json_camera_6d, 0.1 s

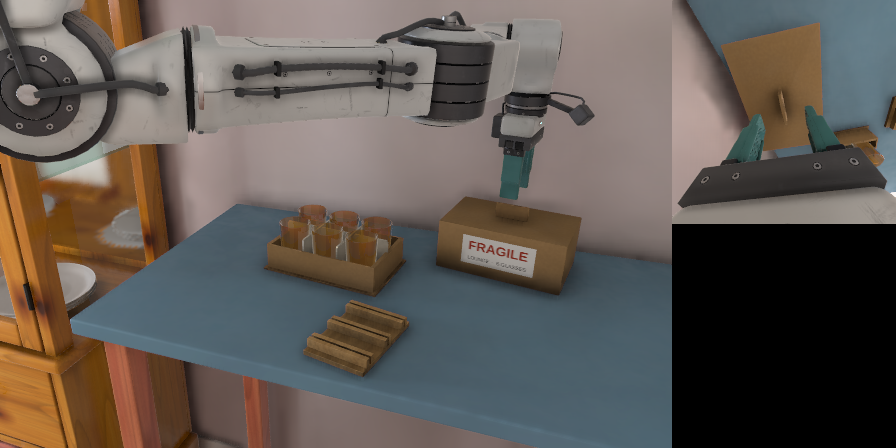R 298 -65 947, -1 92 40, -50 34 -79, 57. Base. Camera 461, 0 -92 -39
{"arm": {"position": [0.298, -0.065, 0.947], "rotation": [0.863, 0.209, -0.460, -0.505, 0.337, -0.795], "gripper": 0.057}, "base": [0.000, 0.000, 0.000]}

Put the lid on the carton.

{"arm": {"position": [0.299, -0.061, 0.949], "rotation": [0.864, 0.202, -0.462, -0.504, 0.340, -0.794], "gripper": 0.057}, "base": [0.000, 0.000, 0.000]}
